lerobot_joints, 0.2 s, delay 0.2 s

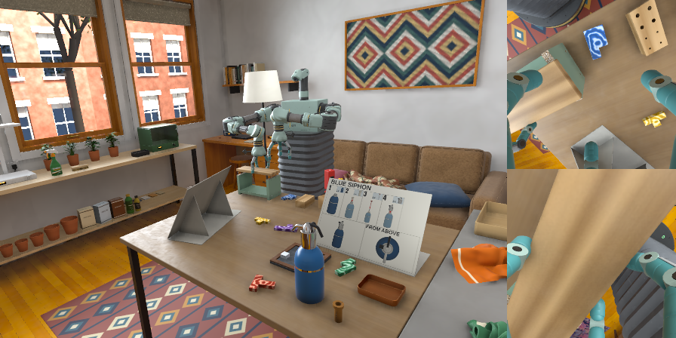R joints 81 33 -94 114 -132 103 53, 416 -120 164, 0 0 -100, -100 5 0, 91, tips 0 -73 145, 36 27 147, -32 28 146. L joints 87 22 -81 102 -133 122 125, 457 60 271, 0 0 -100, 4 100 0, 114, tips 0 65 147, 56 -32 147, -56 -33 147. Torso joints 412. Base. Camera 2078 1041 705, -78 -57 -26, -57 82 -7
{"right_j1.pos": 80.9, "right_j2.pos": 32.6, "right_j3.pos": -93.8, "right_j4.pos": 114.0, "right_j5.pos": -132.5, "right_j6.pos": 103.3, "right_j7.pos": 52.5, "right_grip.pos": 64, "right_thumb_x.pos": 0.0, "right_thumb_y.pos": -72.6, "right_thumb_z.pos": 144.9, "right_index_x.pos": 36.4, "right_index_y.pos": 27.2, "right_index_z.pos": 147.2, "right_middle_x.pos": -32.1, "right_middle_y.pos": 27.6, "right_middle_z.pos": 146.0, "left_j1.pos": 86.5, "left_j2.pos": 22.0, "left_j3.pos": -80.6, "left_j4.pos": 102.1, "left_j5.pos": -133.2, "left_j6.pos": 122.1, "left_j7.pos": 125.2, "left_grip.pos": 80, "left_thumb_x.pos": 0.0, "left_thumb_y.pos": 65.4, "left_thumb_z.pos": 146.7, "left_index_x.pos": 56.2, "left_index_y.pos": -32.3, "left_index_z.pos": 147.0, "left_middle_x.pos": -56.1, "left_middle_y.pos": -32.6, "left_middle_z.pos": 146.6, "t1.pos": 412.1, "forward.pos": 0.0, "left.pos": 0.0, "turn_left.pos": 0.0}

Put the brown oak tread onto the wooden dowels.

{"right_j1.pos": 80.6, "right_j2.pos": 32.5, "right_j3.pos": -93.9, "right_j4.pos": 114.1, "right_j5.pos": -132.9, "right_j6.pos": 103.2, "right_j7.pos": 52.8, "right_grip.pos": 53, "right_thumb_x.pos": 0.0, "right_thumb_y.pos": -41.4, "right_thumb_z.pos": 146.4, "right_index_x.pos": 36.0, "right_index_y.pos": 7.6, "right_index_z.pos": 145.1, "right_middle_x.pos": -28.3, "right_middle_y.pos": 3.9, "right_middle_z.pos": 142.0, "left_j1.pos": 86.5, "left_j2.pos": 22.0, "left_j3.pos": -80.6, "left_j4.pos": 102.1, "left_j5.pos": -133.2, "left_j6.pos": 122.1, "left_j7.pos": 125.2, "left_grip.pos": 80, "left_thumb_x.pos": 0.0, "left_thumb_y.pos": 65.2, "left_thumb_z.pos": 146.6, "left_index_x.pos": 56.5, "left_index_y.pos": -32.4, "left_index_z.pos": 146.9, "left_middle_x.pos": -56.7, "left_middle_y.pos": -32.2, "left_middle_z.pos": 146.4, "t1.pos": 412.1, "forward.pos": 0.0, "left.pos": -0.1, "turn_left.pos": 0.0}
